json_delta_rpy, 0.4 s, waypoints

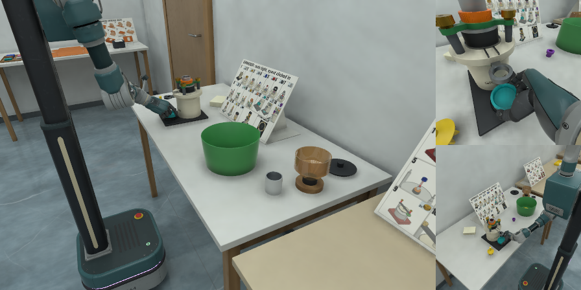R 380 159 780, 45 40 -80, 67 -74 1, 43, tips 16 8 124, 14 87 125, 6 44 63, -10 43 56, -22 42 51. Base. Camera 37 -1188 1333, 36 80 -48, 90 -43 -4

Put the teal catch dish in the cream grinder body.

{"arm": {"position": {"x": 3.0, "y": 2.9, "z": -9.3}, "rotation": {"roll": 0.1, "pitch": 0.0, "yaw": 0.0}, "grip": 0.30, "thumb": {"thumb_x": 1.3, "thumb_y": 23.0, "thumb_z": -1.9}, "index": {"index_x": 2.0, "index_y": -24.1, "index_z": -2.0}, "ring": {"ring_x": -0.2, "ring_y": -0.6, "ring_z": -0.4}, "little": {"little_x": 0.4, "little_y": 0.0, "little_z": 0.0}}, "base": {"forward": -0.6, "left": -0.1, "turn_left": 0.0}}
